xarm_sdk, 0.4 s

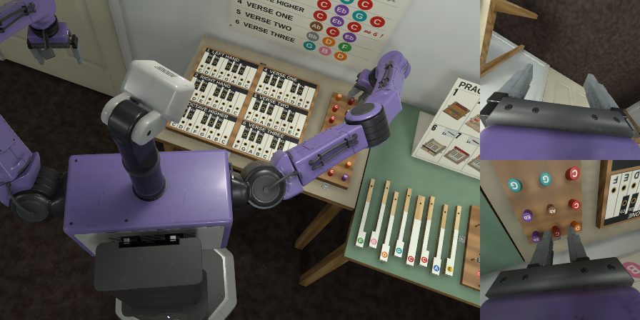R 473 -646 85, 13 20 -97, 38 90 24, 29. L 521 271 254, 0 0 -100, 0 100 0, 94. Base. Camera -269 -92 1290, 40 -11 -91, -8 -99 8
right.set_servo_cartesian([473.3, -645.6, 85.3, 166.3, 2.5, 156.6])
right.set_gripper_position(262)
left.set_servo_cartesian([520.7, 270.6, 254.0, 179.9, 0.1, 180.0])
left.set_gripper_position(850)
base.move(0.0, 0.0, 0.0)

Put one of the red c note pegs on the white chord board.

right.set_servo_cartesian([483.3, -654.0, 76.7, 179.2, 0.2, 156.0])
left.set_servo_cartesian([520.7, 270.8, 253.8, 180.0, 0.1, 180.0])
